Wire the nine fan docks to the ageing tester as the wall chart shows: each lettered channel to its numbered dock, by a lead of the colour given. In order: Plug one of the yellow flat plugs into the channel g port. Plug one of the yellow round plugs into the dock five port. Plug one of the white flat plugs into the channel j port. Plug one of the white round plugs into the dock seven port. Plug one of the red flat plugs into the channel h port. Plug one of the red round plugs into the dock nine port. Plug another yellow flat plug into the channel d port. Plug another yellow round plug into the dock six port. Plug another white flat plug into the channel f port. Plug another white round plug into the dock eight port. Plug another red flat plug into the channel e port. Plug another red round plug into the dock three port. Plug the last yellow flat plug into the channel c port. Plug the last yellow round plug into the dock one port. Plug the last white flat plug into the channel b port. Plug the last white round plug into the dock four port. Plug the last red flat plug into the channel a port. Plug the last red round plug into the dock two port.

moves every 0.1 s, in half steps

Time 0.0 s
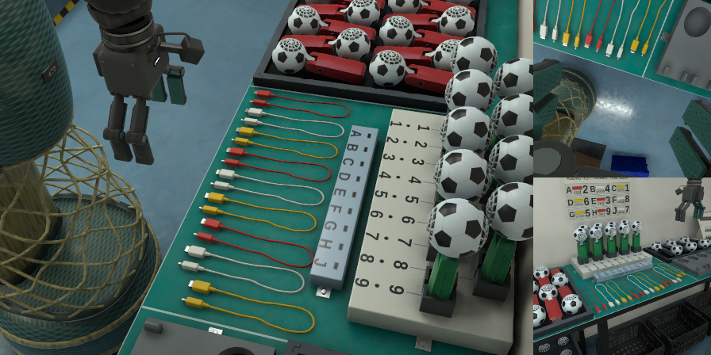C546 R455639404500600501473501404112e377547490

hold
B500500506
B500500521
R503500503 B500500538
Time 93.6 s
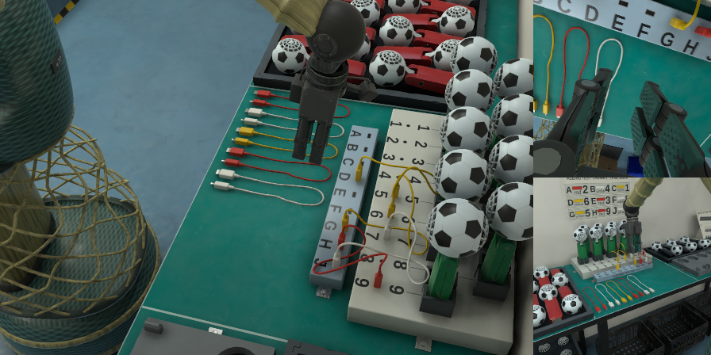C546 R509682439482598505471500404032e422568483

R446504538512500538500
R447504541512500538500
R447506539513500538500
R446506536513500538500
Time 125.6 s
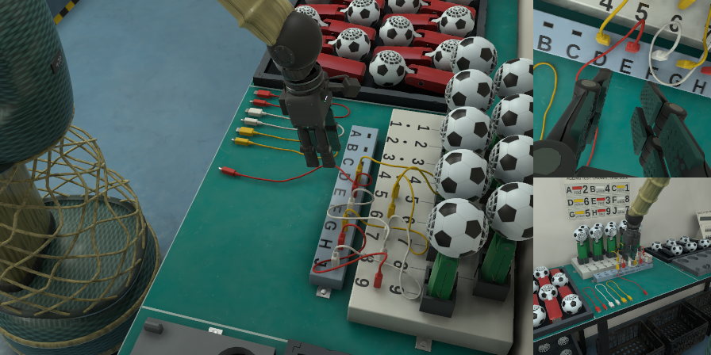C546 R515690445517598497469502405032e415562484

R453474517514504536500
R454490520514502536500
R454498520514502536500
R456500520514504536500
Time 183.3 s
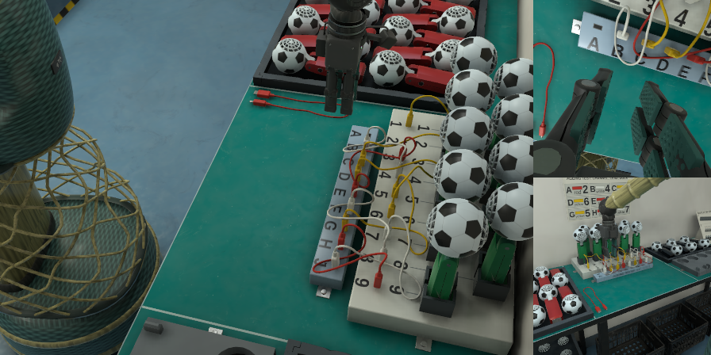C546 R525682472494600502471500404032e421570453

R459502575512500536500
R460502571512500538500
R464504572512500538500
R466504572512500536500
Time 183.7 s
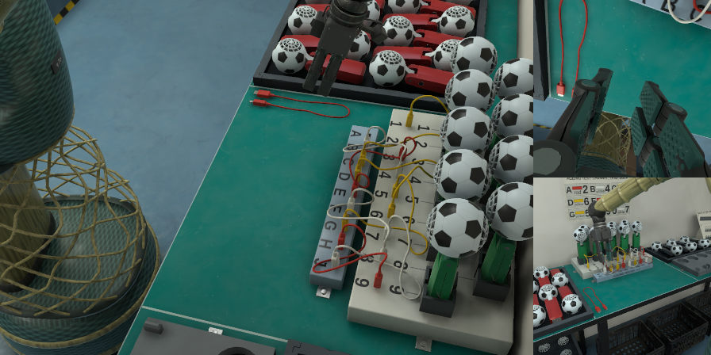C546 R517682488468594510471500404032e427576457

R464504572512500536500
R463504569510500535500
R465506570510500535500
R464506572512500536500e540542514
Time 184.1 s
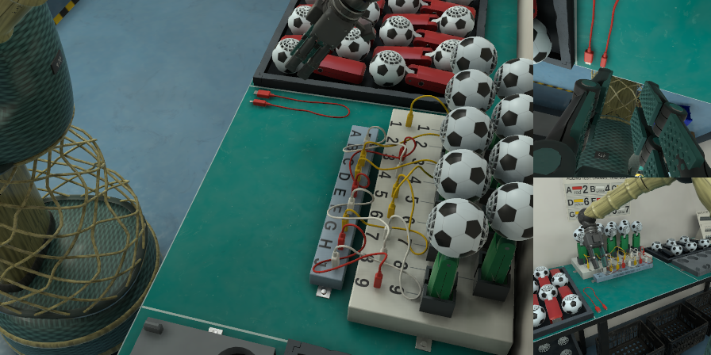C546 R510682501448584515472500404032e435582462

R462508573512500536500e540546512
R462514573512500538500
R460520573512502536500
R460538564512500536500
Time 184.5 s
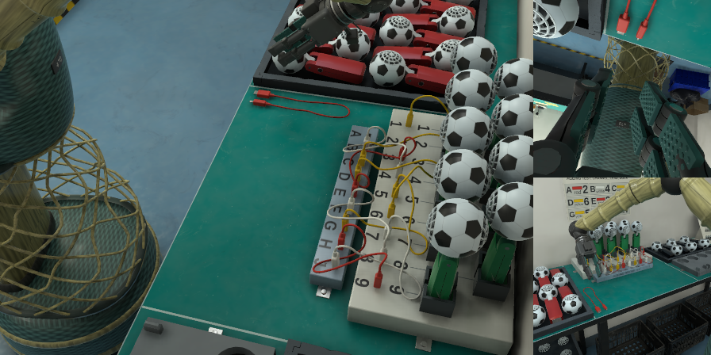C546 R500686518426564522471500404032e443592465

R464560547510500535500
R472576530509500531500
R478576515508502527500
R481566510507502520500
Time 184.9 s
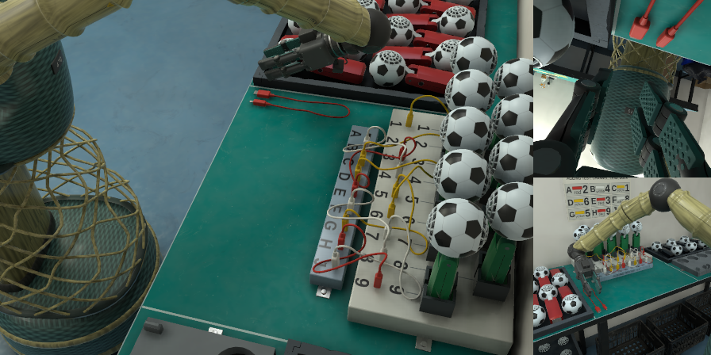C546 R495699524415546525471500404032e452606467

R484554506505500512500
R491536504
R495516503500500502500
hold
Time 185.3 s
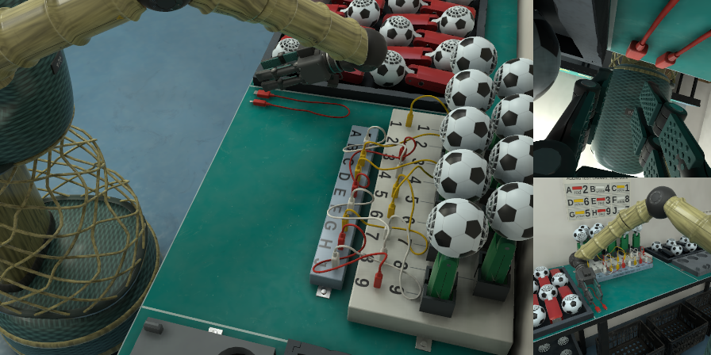C546 R492708525412540526472500404032e455613467

R500498498
R500498498
hold
hold
R498498501
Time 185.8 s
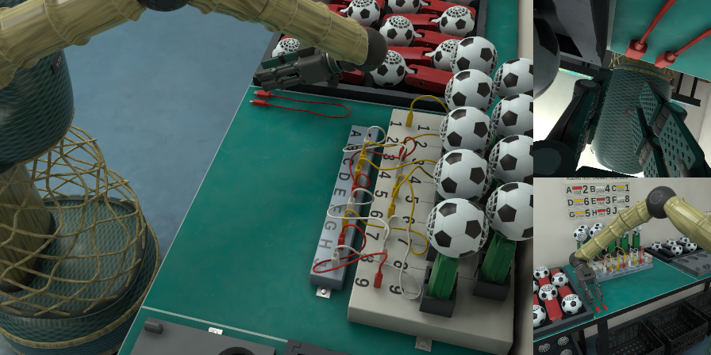C546 R492707524412540526471500404032e455613467

hold
hold
hold
R498522500500512500493
R499542498500522500500
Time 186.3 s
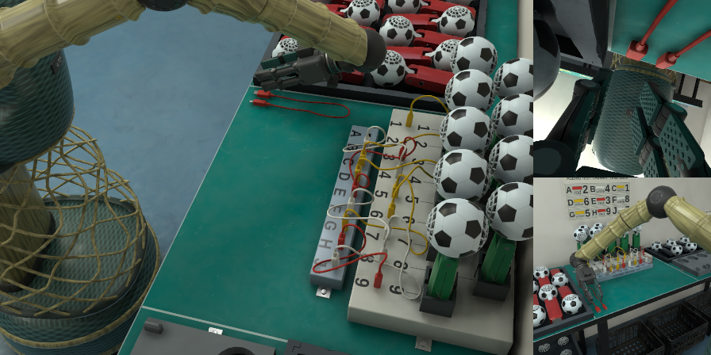C546 R492709525413541529468500405030e455613466

R499544498500516500500
R500534500
R500518502
hold
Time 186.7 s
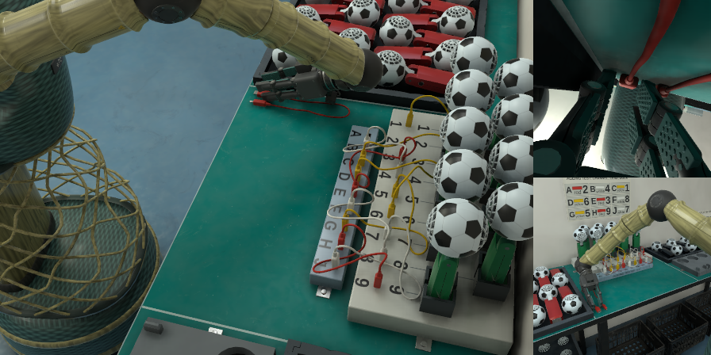C546 R492716524415540535462500408025e456617464

hold
R500502500500500500490
R500502500500500500490
R500502500500500498490
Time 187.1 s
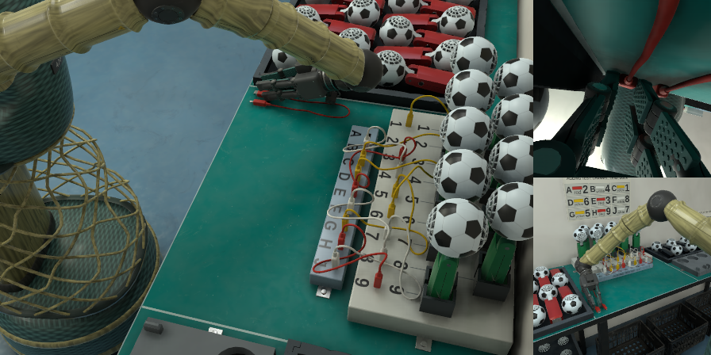C546 R492716524415540535462500408018e456617464

R500502500499500498491
R500502500498500500491
R500502500500500500491
hold
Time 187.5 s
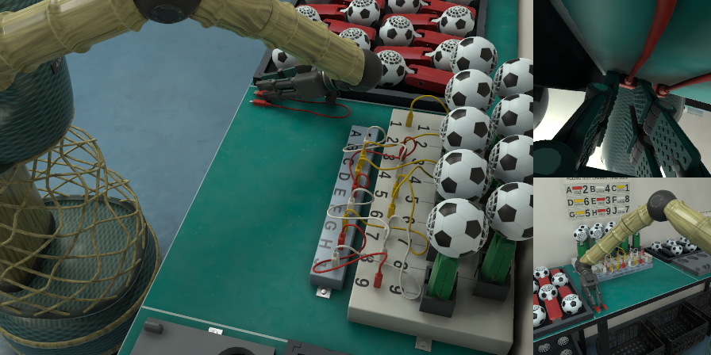C546 R492716524416540535461500408017e456617464

hold
R506476499497500495500
R515446495497500489500
R519424490493498478500
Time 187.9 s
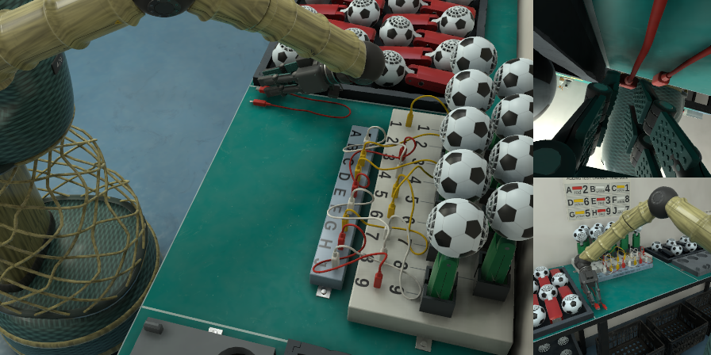C546 R494711524417544535461500408017e454612464

R522418487489498471500
R527426480488498466500
R531440473488498466500
R533456467486498466500
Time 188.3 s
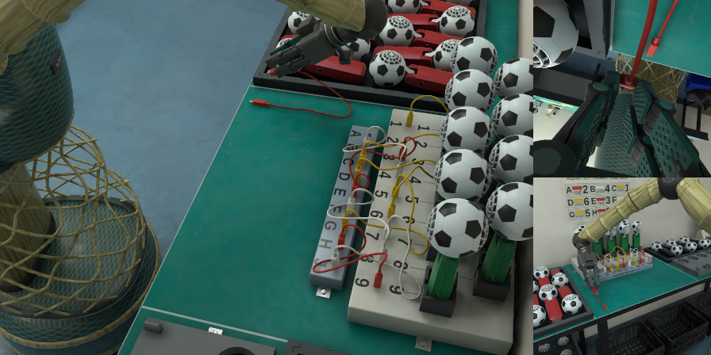C546 R499696520428563530463502407017e444594465

R534468461486498466500e461446499
R533480458488498464500
R531488456488498464500
R530492460486498466500
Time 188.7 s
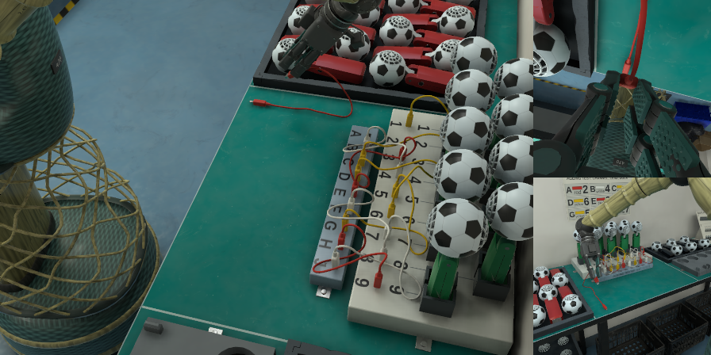C546 R507690510450584521464503407017e436583464

R528494461486498466500
R528496461486496464500
R526496459486498464500
R526496459486498464500
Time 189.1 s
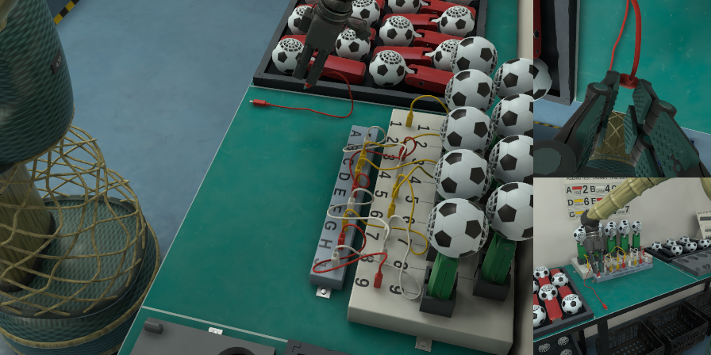C546 R513689502471595513467503406017e428574466

R528498459486498464500
R530498460486498464500
R532500460486498464500
R534502461486498464500
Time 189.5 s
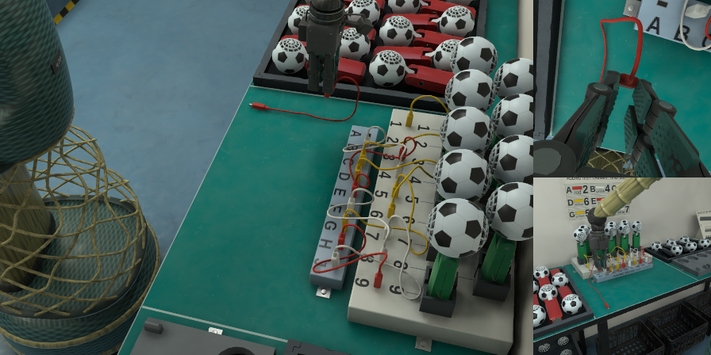C546 R520689492500600502469502405017e420567469

R538504462486498464500
R544508463488498466500
R548512464488498466500
R544532470488498466500
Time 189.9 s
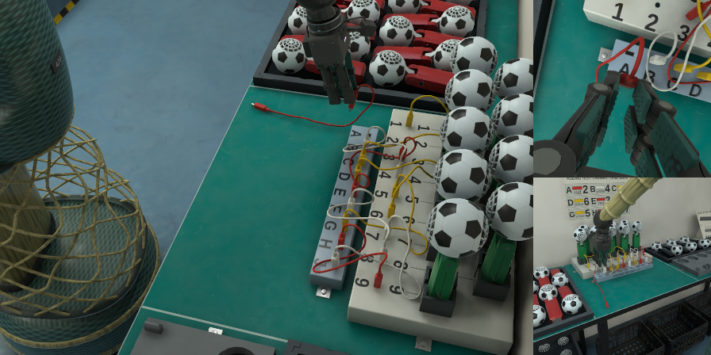C546 R530691484526596493471501404017e418565475

R536550478489498471500
R526554488494500484500
R516548494
R507530496
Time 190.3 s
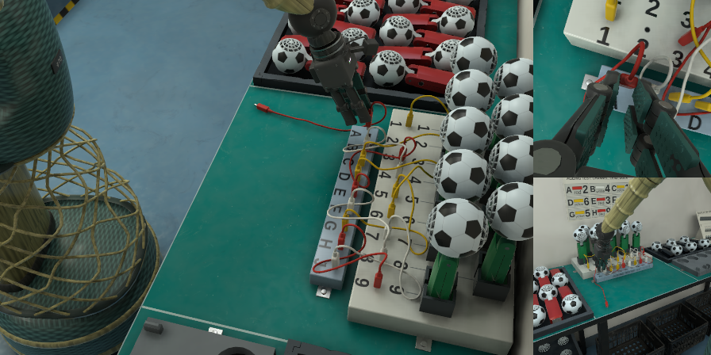C546 R536701480538592489471500404017e423569483

R501510502
hold
hold
hold
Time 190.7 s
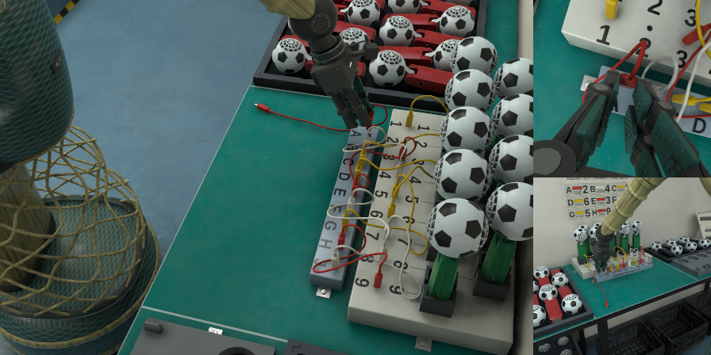C546 R536702480539592489471500404017e424570484

hold
R500500500
hold
R499502498
